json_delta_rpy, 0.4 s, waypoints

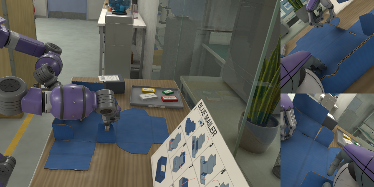R 658 -77 53, 3 12 -99, 19 97 13, 7, tips 17 31 106, 18 63 107, 6 44 73, -10 40 65. L 463 38 16, 1 0 -100, -99 14 -1, 96, tips 16 8 122, 21 -106 124, 4 -107 125, -12 -107 122. Base. Camera 715 -982 636, 6 90 -42, 100 -3 8

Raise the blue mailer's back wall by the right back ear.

{"right": {"position": {"x": -0.4, "y": -35.4, "z": 9.5}, "rotation": {"roll": -5.9, "pitch": -1.6, "yaw": 4.6}, "grip": 0.00, "thumb": {"thumb_x": 0.6, "thumb_y": 9.4, "thumb_z": -2.7}, "index": {"index_x": 0.8, "index_y": -8.8, "index_z": -2.8}, "middle": {"middle_x": 0.1, "middle_y": -0.1, "middle_z": -5.5}, "ring": {"ring_x": 0.0, "ring_y": 0.1, "ring_z": -5.3}}, "left": {"position": {"x": -1.1, "y": 0.9, "z": -12.7}, "rotation": {"roll": 0.4, "pitch": 3.0, "yaw": -0.4}, "thumb": {"thumb_x": -0.4, "thumb_y": -0.3, "thumb_z": 0.1}, "index": {"index_x": 0.0, "index_y": -0.1, "index_z": 0.4}, "middle": {"middle_x": 2.0, "middle_y": -2.3, "middle_z": 1.7}, "ring": {"ring_x": 0.0, "ring_y": 0.5, "ring_z": -0.3}}, "base": {"forward": 0.2, "left": 0.0, "turn_left": 0.0}}
